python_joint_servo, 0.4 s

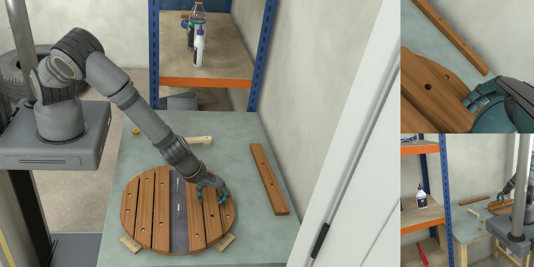R joints 58 46 31 106 35 4 -76, 503 -193 40, 1 1 -100, 100 1 1, 39, tips 12 13 104, 18 64 105, 3 65 105. Torso joints 572. Base. Camera 379 -878 759, 9 81 -58, 100 -6 7
arm.servo_j([1.018, 0.805, 0.545, 1.849, 0.606, 0.065, -1.321])
arm.gripper.move(0.039)
arm.move_thumb(0.012, 0.013, 0.104)
arm.move_index(0.018, 0.064, 0.105)
arm.move_middle(0.003, 0.065, 0.105)
torso.move(0.572)
base.move(0.000, 0.000, 0.000)

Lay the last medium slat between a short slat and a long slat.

arm.servo_j([0.957, 0.762, 0.503, 1.839, 0.624, 0.094, -1.281])
arm.gripper.move(0.052)
arm.move_thumb(0.012, 0.005, 0.104)
arm.move_index(0.018, 0.073, 0.105)
arm.move_middle(0.003, 0.073, 0.105)
